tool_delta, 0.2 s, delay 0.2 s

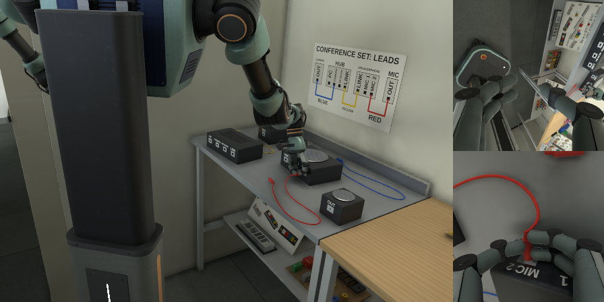R 294 574 1149, 14 93 -35, -33 38 86, 3, tips 0 -12 130, 12 7 131, -12 10 130. L -487 430 1205, 58 81 1, 72 -52 45, 30, tips 0 24 146, 12 -23 147, -12 -23 147. Base. Camera 608, 1 39 92, 100 -3 0

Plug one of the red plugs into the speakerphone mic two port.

R496501501488502501497t500515490i500487492m500489493 L502502501500500500501t500500500i500500500m500500500 B500500500
